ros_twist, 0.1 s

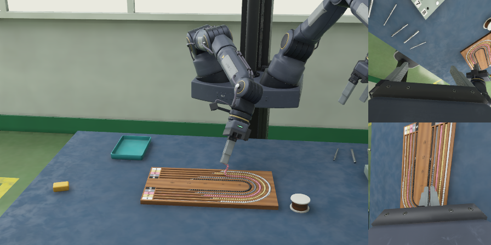R 723 52 885, 49 -20 -85, -84 -36 -40, 4. L 511 409 1045, -7 -36 -93, 82 -56 16, 110. Camera 1914 296 1494, -89 -28 -37, -30 96 -1

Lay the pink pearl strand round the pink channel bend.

right_twist: {linear: {x: 0.020, y: -0.079, z: -0.077}, angular: {x: 0.22, y: 0.21, z: -0.22}}
right_gripper: {position: 0.000}
left_twist: {linear: {x: 0.000, y: 0.000, z: 0.000}, angular: {x: 0.00, y: 0.00, z: 0.00}}
left_gripper: {position: 0.110}
